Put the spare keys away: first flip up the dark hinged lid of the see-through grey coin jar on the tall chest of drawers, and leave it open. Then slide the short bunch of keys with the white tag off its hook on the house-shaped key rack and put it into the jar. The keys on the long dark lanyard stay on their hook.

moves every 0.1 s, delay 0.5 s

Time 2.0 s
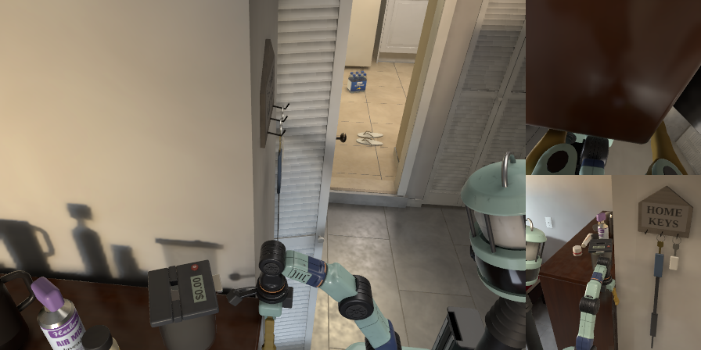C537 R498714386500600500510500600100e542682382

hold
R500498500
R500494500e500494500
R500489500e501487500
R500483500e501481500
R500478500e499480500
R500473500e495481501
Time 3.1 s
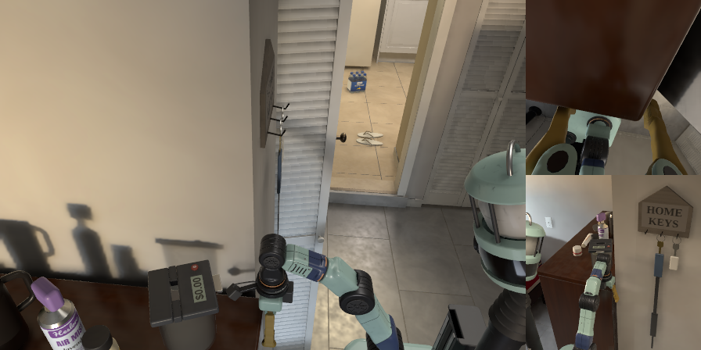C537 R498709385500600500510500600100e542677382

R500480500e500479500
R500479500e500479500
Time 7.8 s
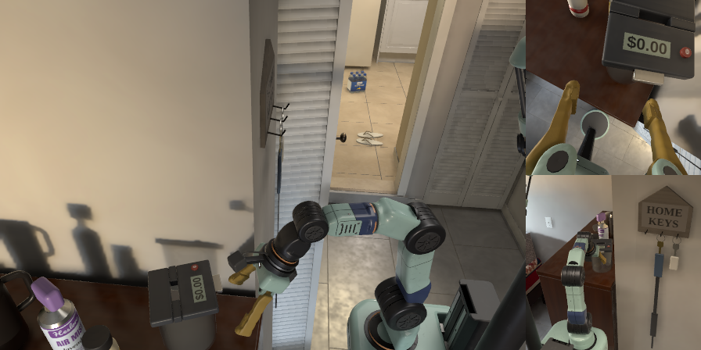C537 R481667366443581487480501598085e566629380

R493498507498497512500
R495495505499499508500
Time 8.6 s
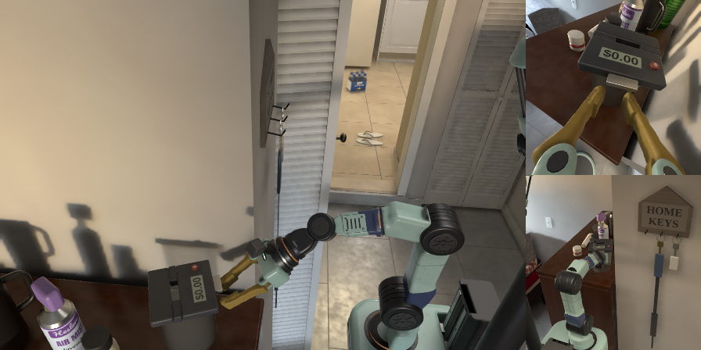C537 R474667372419554476472500596020e572629379

R494477499499500504500
R491475498499501506500
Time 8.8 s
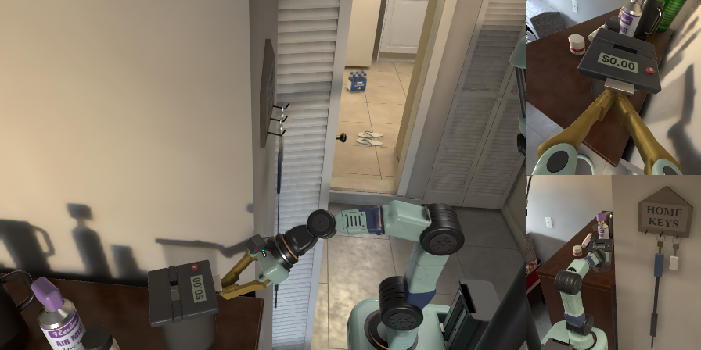C537 R474664372418552475471500596000e572629379

R488473497498501507500
R485473496497500508500
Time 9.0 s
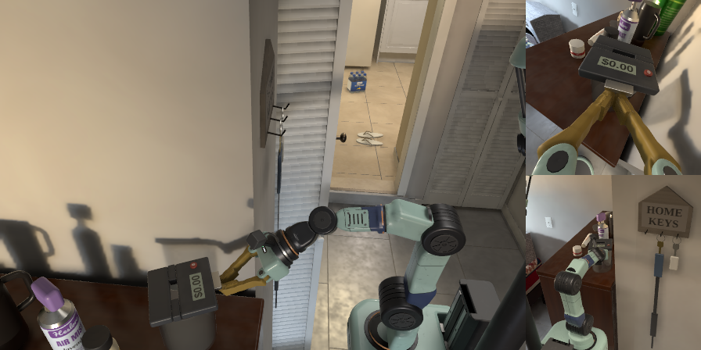C537 R474661372418551475471500596000e572629379

R483474495497500510500
R480476494497500510500
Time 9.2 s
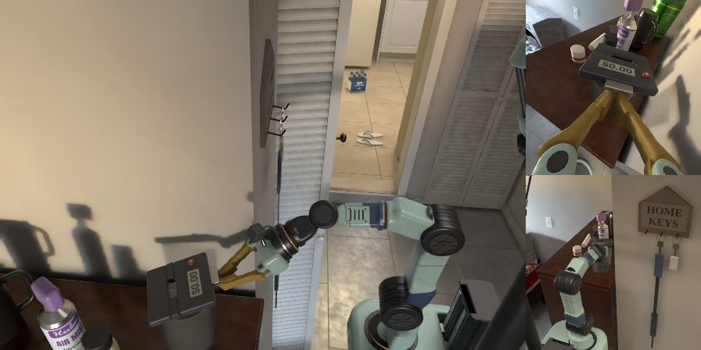C537 R473657372417549474470500595000e572629379

R479477494497501510500
R477479494498501509500
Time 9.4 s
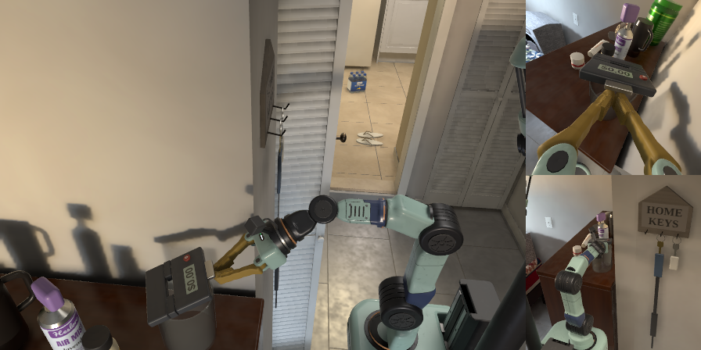C537 R471651371415546474471500596000e571629379

R476481493498500508500
R474483493498500508500
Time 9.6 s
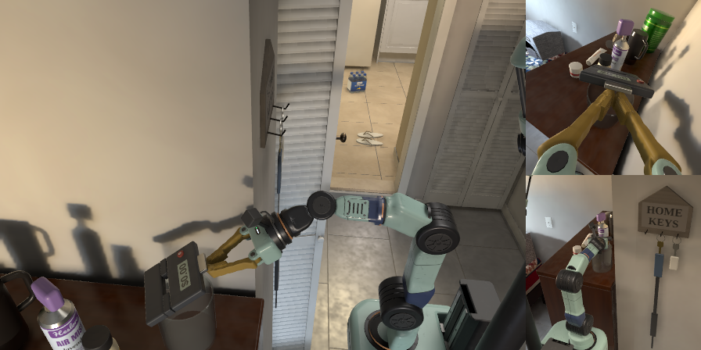C537 R468646370413541473471500596000e569629380

R474485493498500508500
R474488493498500507500
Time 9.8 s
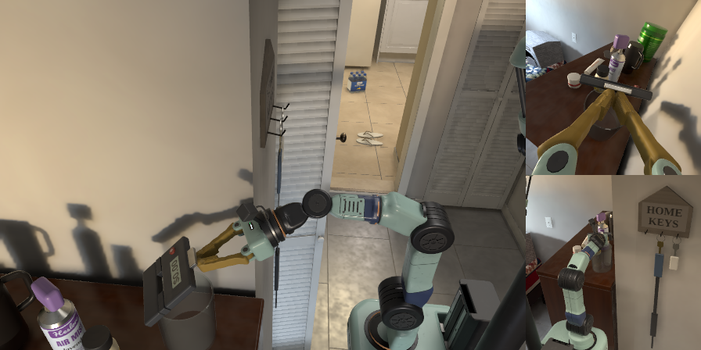C537 R463640369410533472471501596000e565629380

R474490493498500506500
R475492493498500505500
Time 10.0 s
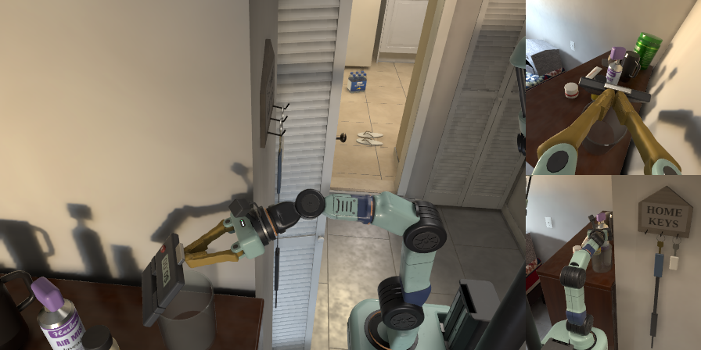C537 R459636368408529473472500596000e563629380

R476495493499501505500
R478497494499501504500
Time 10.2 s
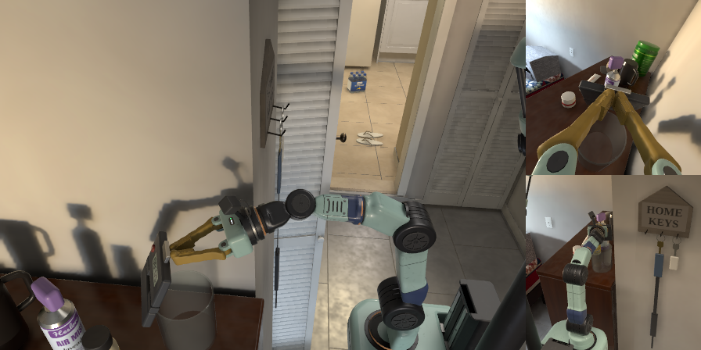C537 R452632366406522472472500596000e556630380

R482498495499500504500
R489499497
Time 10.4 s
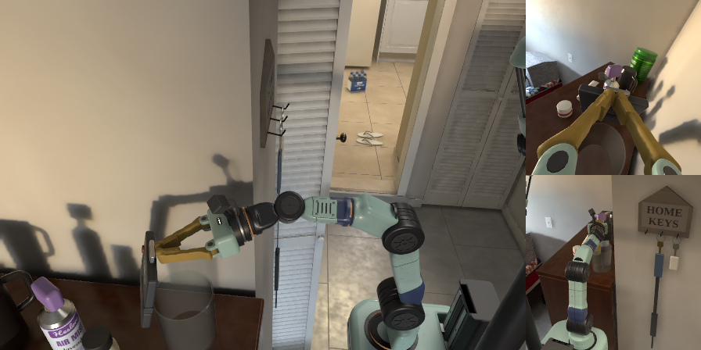C537 R448630365406519472471500596000e554630380

hold
hold
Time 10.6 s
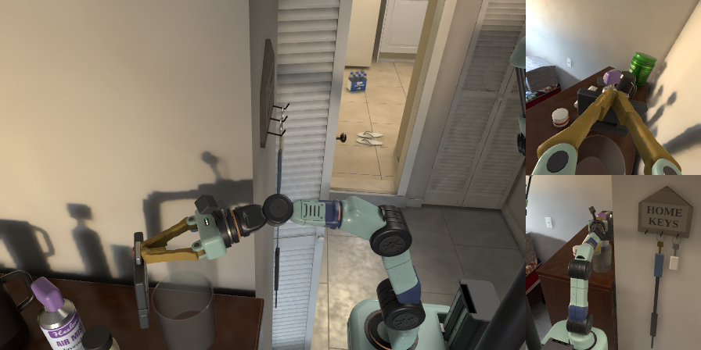C537 R443629363405515472471501596000e548632380

hold
hold
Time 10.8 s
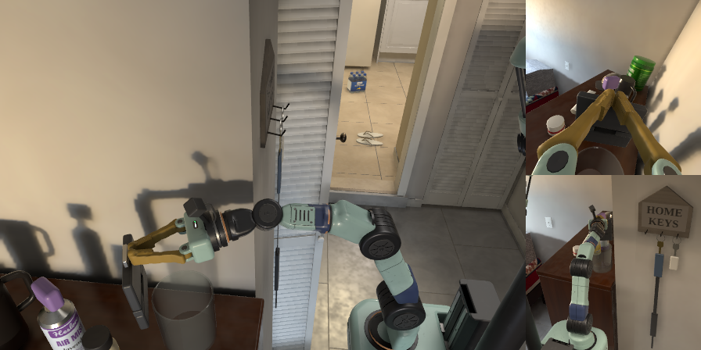C537 R438628362405512472472500596000e544633380

R510499499501499498500
R522498497501498497540
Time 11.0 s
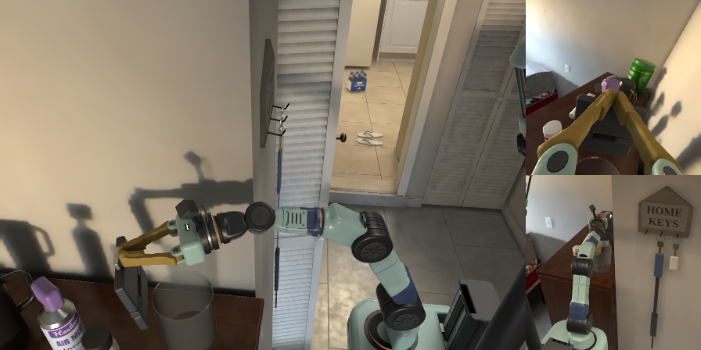C537 R435628361405510472472500596000e541634379

R536495494501497496540
R545492490502494495540
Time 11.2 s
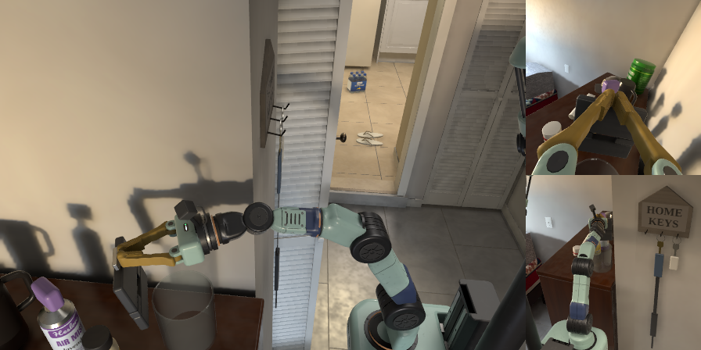C537 R435628361405510472472500596000e541634379

R551489490502492495540
R553488494502491494540
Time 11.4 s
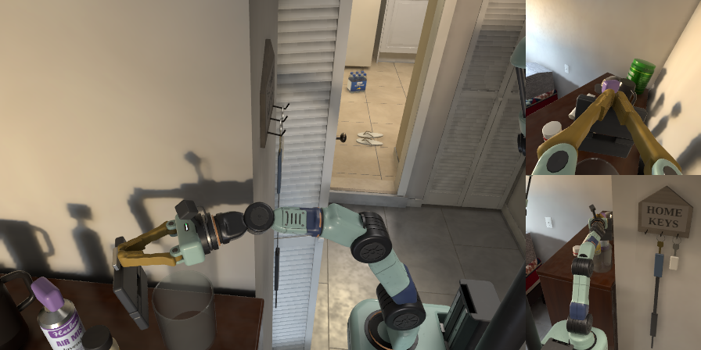C537 R436628361405510472472500596000e542634379

R554487501502490493529
R552487509502490493500
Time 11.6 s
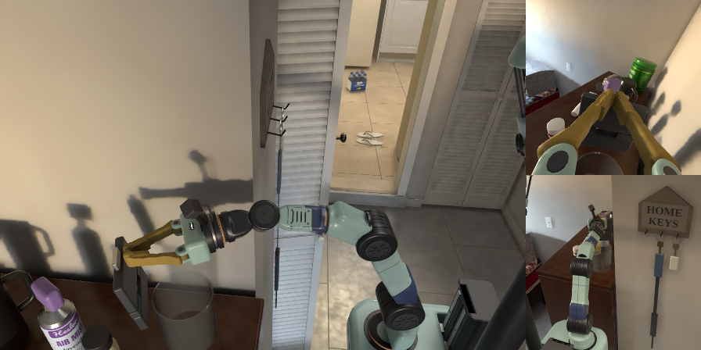C537 R439627360405512471471500596000e545633379

R550488516502491493500
R548489520502492493500
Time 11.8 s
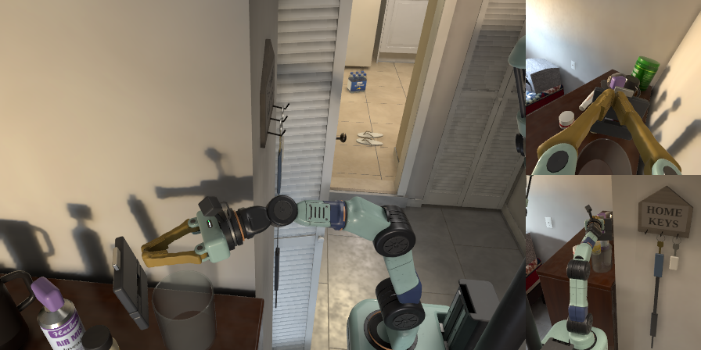C537 R451625358407516466466500594007e557629380

R544492524502493494500
R541496528502495495500
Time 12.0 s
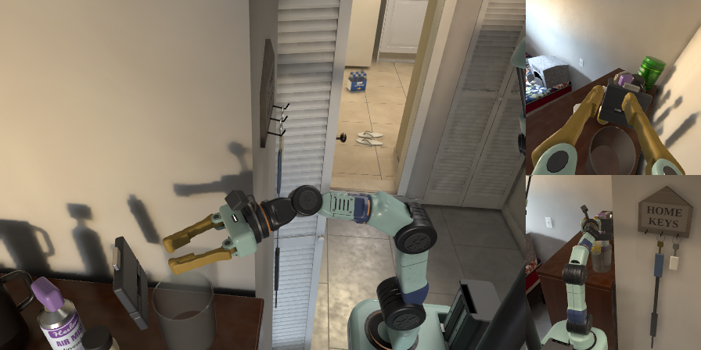C537 R460623357409519462462500592040e561629380

R538499531
R535502534
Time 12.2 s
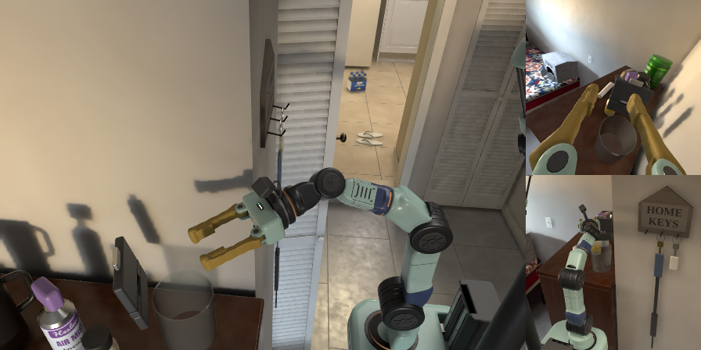C537 R471620359413523457455501590047e568629380

R531505539501503500500
R528508545501506502500
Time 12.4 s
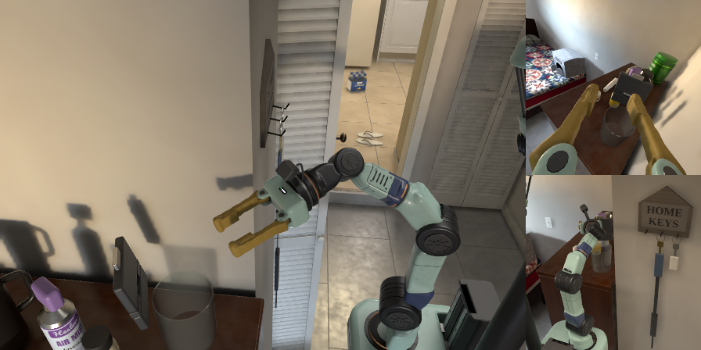C537 R482618364417528452451502587047e571629378

R523511549500509504500
R518513552499510506500
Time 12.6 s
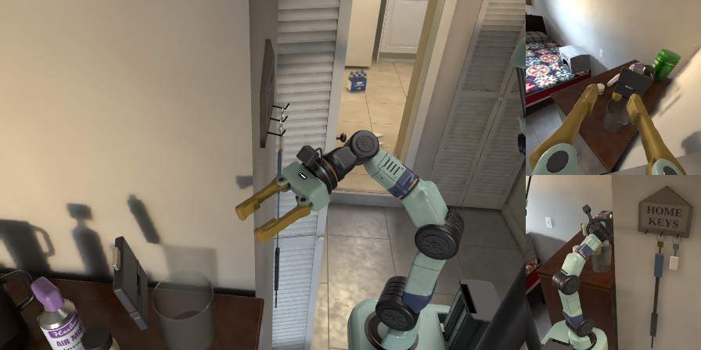C537 R490616370419531450448502585047e571629376

R515515553499511507500
R514516554499511507500
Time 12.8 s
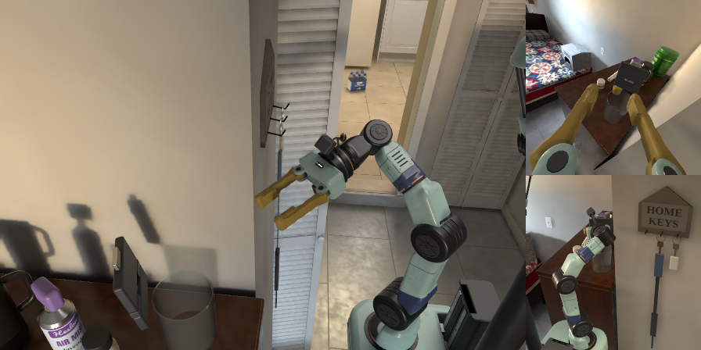C537 R498617377420532450447502585047e570629375

R512517554498512508500
R511518554498513508500
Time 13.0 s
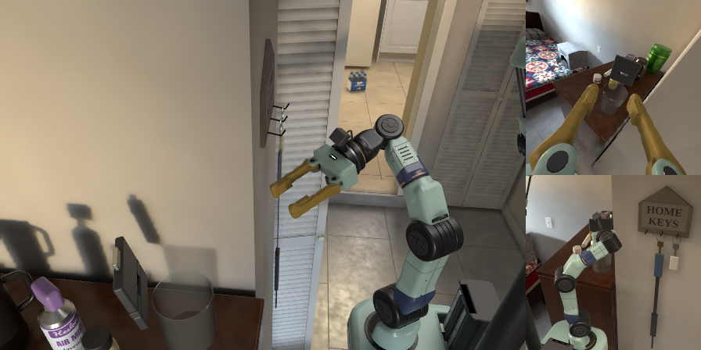C537 R504618386417531453451501587047e568629375

R510519554499513508500
R508520554499513509500
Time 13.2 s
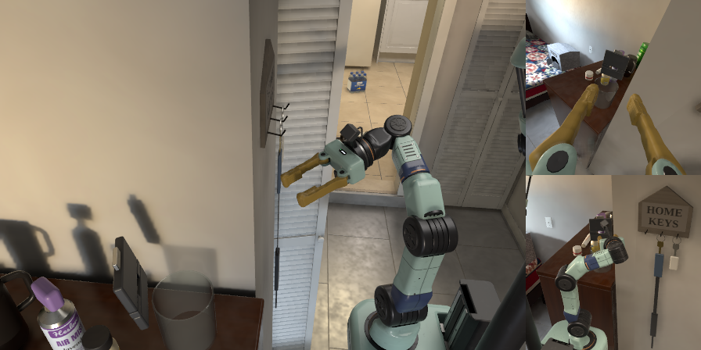C537 R508621397412526459458500591047e566629377

R506521554499514509500
R504522553499515509500
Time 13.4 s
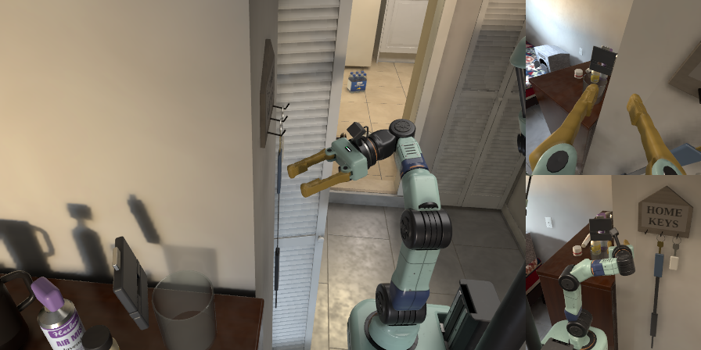C537 R510624408408521466465498594047e565629381

R501522550499514509500
R499521545499513508500
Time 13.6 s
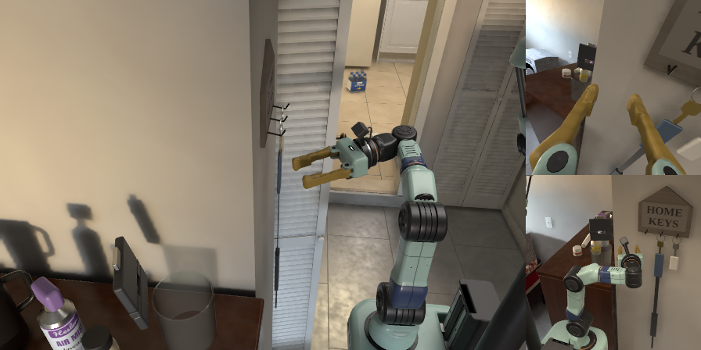C537 R512628420405514474473498596047e566629385

R499517535499511506500
R499513525499508504500
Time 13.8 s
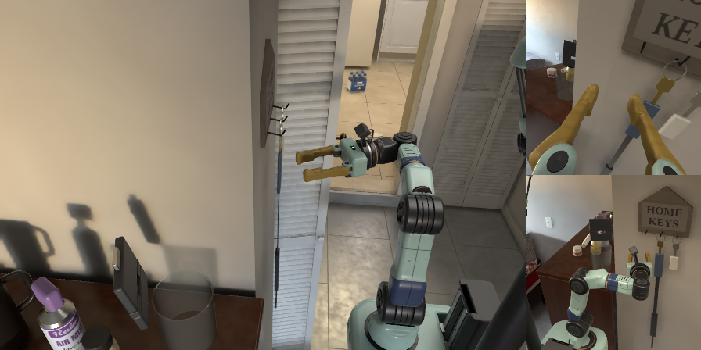C537 R514632431402507482482498598047e567630391

R500509516499506502500
R500505510499504501500
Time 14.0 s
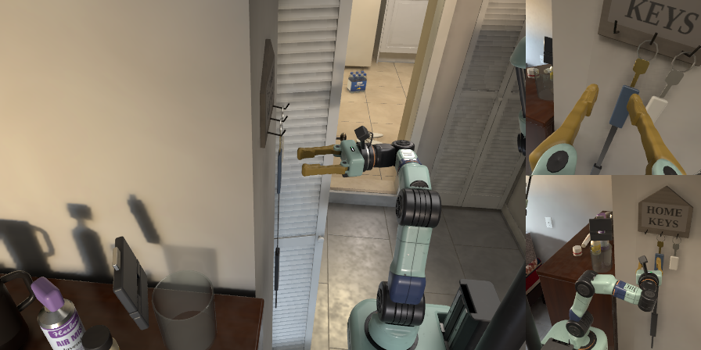C537 R515636442400501492492498600047e568631396

R500502505
R500501502500501501500
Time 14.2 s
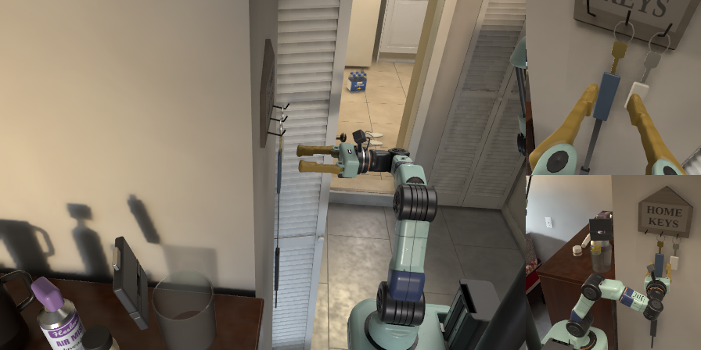C537 R514641451400494500500498600047e568633402

hold
hold
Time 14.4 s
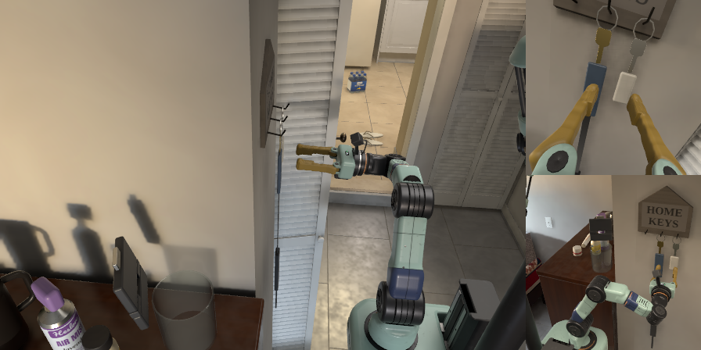C537 R514643457401491506506499600047e568635405

hold
R492500502500500499500
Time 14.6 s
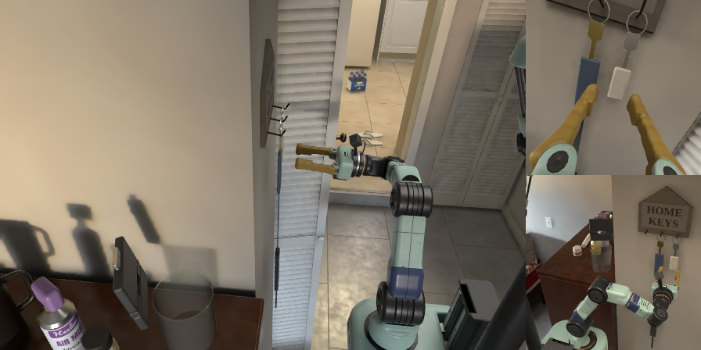C537 R514645459401490508508500600047e568635406

R484501504500501499500
R480501505
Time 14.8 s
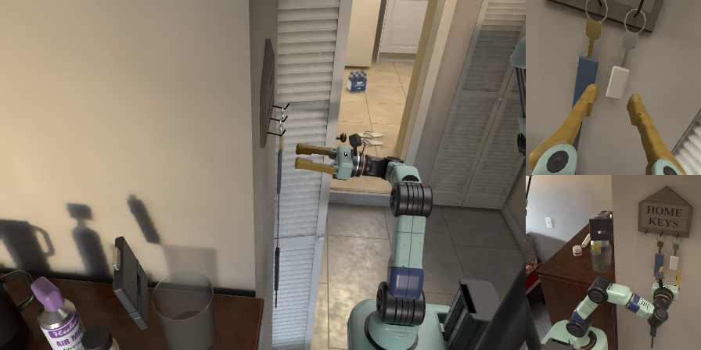C537 R514645460401490509509500600047e568635406

R480501504
R482501503
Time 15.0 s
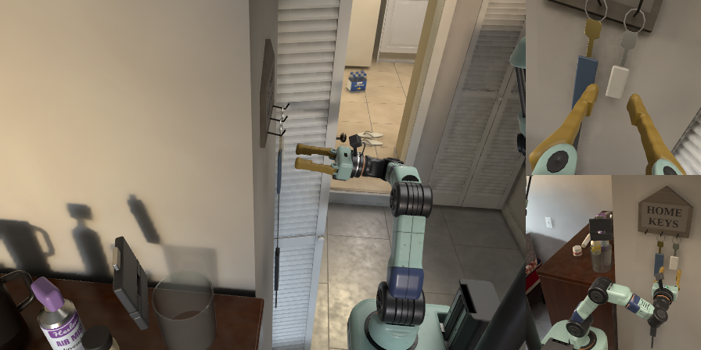C537 R514645460401489509509500600047e568635406

R484500502
R487500501
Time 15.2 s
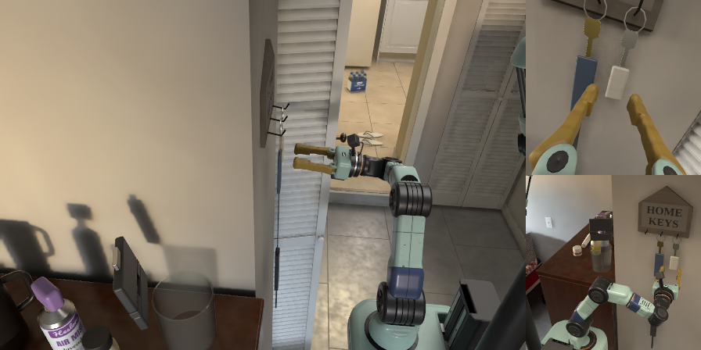C537 R512645460401490509509500600047e568635406

R489500501
R494500501
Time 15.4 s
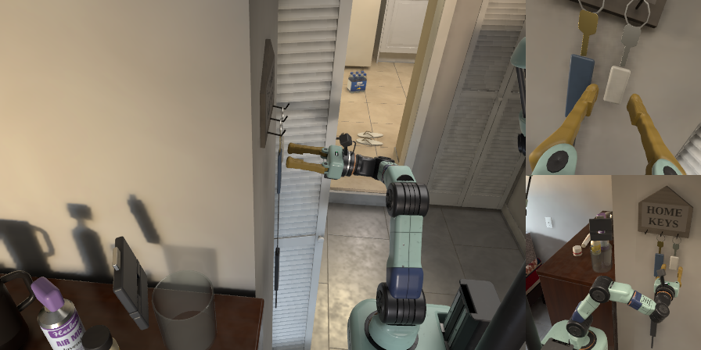C537 R508645461401490510510500599047e566635407

hold
hold
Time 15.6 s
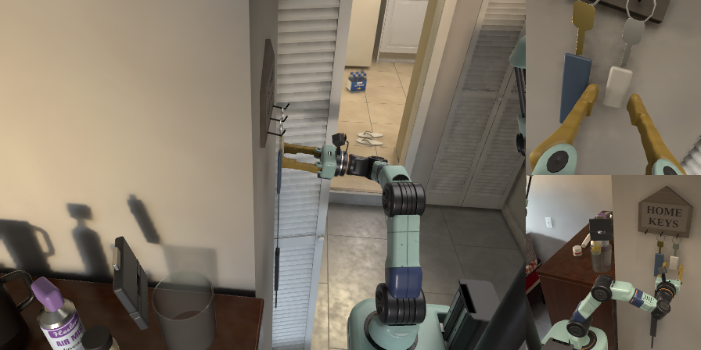C537 R504645462401490510510500600047e565636407

R500500500500500500466
hold
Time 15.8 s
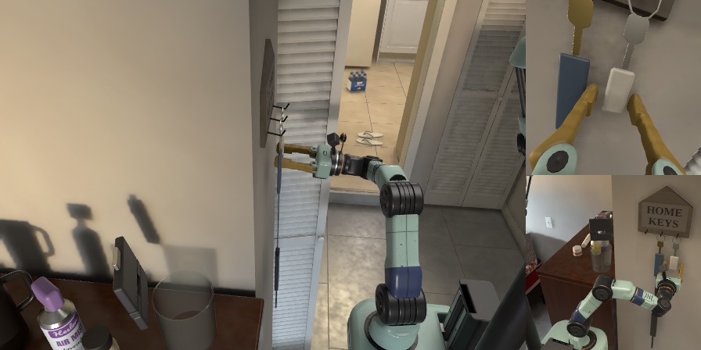C537 R501645462401490510510500599047e563636407

hold
R500500500
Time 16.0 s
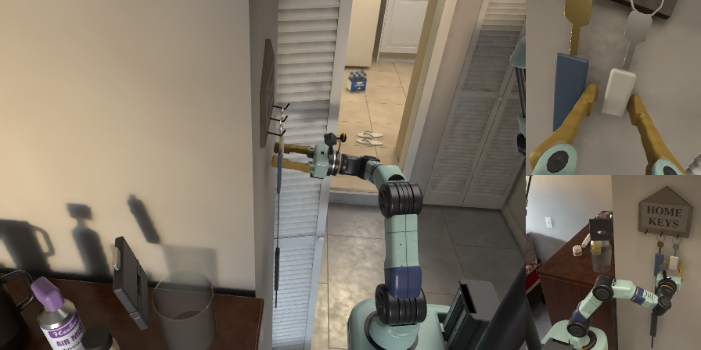C537 R500645462401490510510500599047e563636408

hold
hold
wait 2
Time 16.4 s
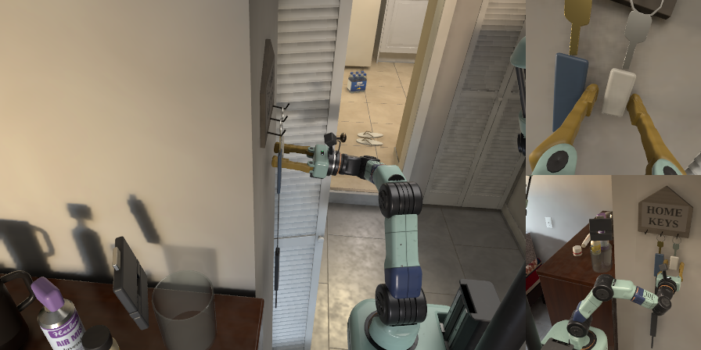C537 R500645462401490510510500599047e563636408

hold
hold
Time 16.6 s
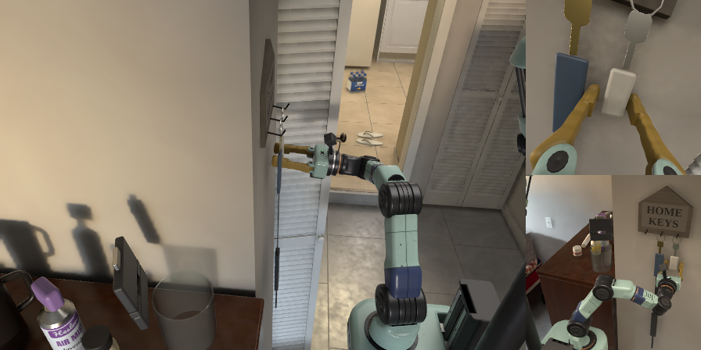C537 R500645462401490510510500599026e563636408

R502495499
R504490499501500500500
